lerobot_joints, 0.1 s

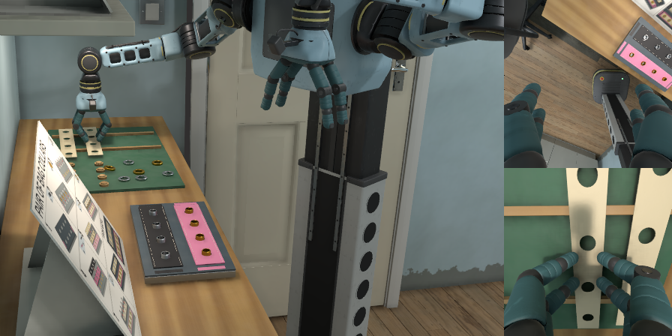R joints -40 52 42 80 63 -81 -4, 224 -648 890, 0 0 -100, 87 -49 0, 22, tips 19 -19 130, 19 19 130, -19 19 130, -19 -19 130. L joints 126 64 -110 108 109 -98 133, 431 288 1210, 0 0 -100, 0 -100 0, 112, tips 19 66 131, 19 -66 131, -19 -66 131, -19 66 131. Torso joints 815. Base. Camera 1281 969 1494, -69 -64 -34, -69 72 5
{"right_j1.pos": -40.3, "right_j2.pos": 52.1, "right_j3.pos": 41.6, "right_j4.pos": 80.1, "right_j5.pos": 62.9, "right_j6.pos": -80.6, "right_j7.pos": -3.6, "right_grip.pos": 19, "right_thumb_x.pos": 18.6, "right_thumb_y.pos": -19.0, "right_thumb_z.pos": 129.9, "right_index_x.pos": 18.6, "right_index_y.pos": 18.8, "right_index_z.pos": 129.9, "right_middle_x.pos": -18.6, "right_middle_y.pos": 18.6, "right_middle_z.pos": 129.8, "right_ring_x.pos": -18.6, "right_ring_y.pos": -19.2, "right_ring_z.pos": 129.8, "left_j1.pos": 126.3, "left_j2.pos": 64.5, "left_j3.pos": -109.9, "left_j4.pos": 108.4, "left_j5.pos": 108.6, "left_j6.pos": -97.8, "left_j7.pos": 132.5, "left_grip.pos": 100, "left_thumb_x.pos": 18.6, "left_thumb_y.pos": 66.1, "left_thumb_z.pos": 131.0, "left_index_x.pos": 18.6, "left_index_y.pos": -66.1, "left_index_z.pos": 131.0, "left_middle_x.pos": -18.6, "left_middle_y.pos": -66.1, "left_middle_z.pos": 131.0, "left_ring_x.pos": -18.6, "left_ring_y.pos": 66.1, "left_ring_z.pos": 131.0, "t1.pos": 815.4, "forward.pos": 0.0, "left.pos": 0.0, "turn_left.pos": 0.0}

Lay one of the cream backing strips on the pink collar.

{"right_j1.pos": -42.1, "right_j2.pos": 52.0, "right_j3.pos": 44.8, "right_j4.pos": 83.8, "right_j5.pos": 63.1, "right_j6.pos": -83.6, "right_j7.pos": -1.8, "right_grip.pos": 6, "right_thumb_x.pos": 18.6, "right_thumb_y.pos": -8.0, "right_thumb_z.pos": 125.9, "right_index_x.pos": 18.6, "right_index_y.pos": 0.8, "right_index_z.pos": 122.9, "right_middle_x.pos": -18.6, "right_middle_y.pos": 0.7, "right_middle_z.pos": 122.8, "right_ring_x.pos": -18.6, "right_ring_y.pos": -1.2, "right_ring_z.pos": 122.8, "left_j1.pos": 126.3, "left_j2.pos": 64.6, "left_j3.pos": -109.9, "left_j4.pos": 108.4, "left_j5.pos": 108.5, "left_j6.pos": -97.9, "left_j7.pos": 132.5, "left_grip.pos": 100, "left_thumb_x.pos": 18.6, "left_thumb_y.pos": 66.1, "left_thumb_z.pos": 131.0, "left_index_x.pos": 18.6, "left_index_y.pos": -66.1, "left_index_z.pos": 131.0, "left_middle_x.pos": -18.6, "left_middle_y.pos": -66.1, "left_middle_z.pos": 131.0, "left_ring_x.pos": -18.6, "left_ring_y.pos": 66.1, "left_ring_z.pos": 131.0, "t1.pos": 815.5, "forward.pos": 0.1, "left.pos": 0.0, "turn_left.pos": 0.0}
